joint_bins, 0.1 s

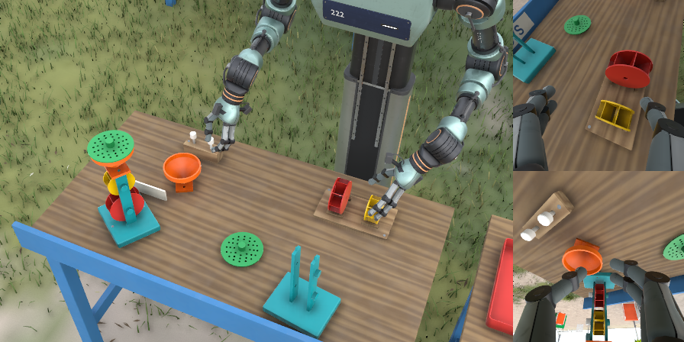R joints -29 16 127 -4 -78 -52, 345 -336 922, 37 -24 -90, 47 88 -5, 32, tips 0 -25 145, 12 24 146, -12 24 146. L joints -35 10 119 44 -62 12, 304 143 888, 34 -55 -76, -92 -36 -15, 122, tips 0 70 146, 12 -69 147, -12 -69 147. Torso joints 859. Base. Camera 1436 380 2153, -61 -32 -72, -46 89 -1

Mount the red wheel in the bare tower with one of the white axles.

112 137 128 123 144 146 69 128 128 128 128 128 128 128 128 128 128 123 121 135 128 105 248 128 128 128 128 128 128 128 128 128 128 128 128 128
